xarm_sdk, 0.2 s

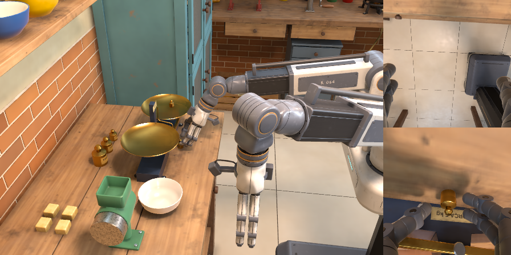R 706 -75 39, 49 15 -86, -30 95 -1, 40, tips 0 -29 146, 12 28 147, -12 28 147. L 462 520 284, 0 0 -100, 0 -100 0, 126, tips 0 75 145, 12 -74 147, -12 -74 147. Camera 479 1120 896, 14 -82 -55, -99 -15 -1
right.set_servo_cartesian([705.9, -75.2, 38.7, -179.4, 31.0, -162.0])
right.set_gripper_position(270)
right.move_thumb(0.0, -29.1, 145.7)
right.move_index(11.5, 27.8, 146.6)
right.move_middle(-11.5, 28.4, 147.1)
left.set_servo_cartesian([461.7, 520.1, 283.9, 180.0, 0.1, 0.0])
left.set_gripper_position(850)
left.move_thumb(0.0, 75.2, 145.4)
left.move_index(11.5, -74.1, 146.5)
left.move_middle(-11.5, -74.1, 146.5)

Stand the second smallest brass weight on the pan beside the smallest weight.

right.set_servo_cartesian([714.5, -72.5, 23.3, -179.4, 31.1, -162.0])
right.set_gripper_position(272)
right.move_index(11.5, 28.4, 146.3)
right.move_middle(-11.5, 28.5, 147.1)
